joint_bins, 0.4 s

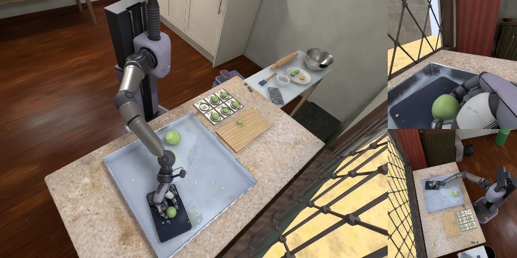R joints 108 63 47 57 49 45 -35, 598 -616 53, 74 -19 -65, -25 -97 0, 23, tips 12 15 105, 12 63 106, 5 37 60, -8 34 53. Torso joints 597. Base. Camera 701 -772 863, -24 54 -81, 85 52 10

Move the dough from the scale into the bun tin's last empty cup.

139 137 127 143 121 135 128 121 128 124 128 128 133 127 128 128 129 128 128 129 128 128 128 128
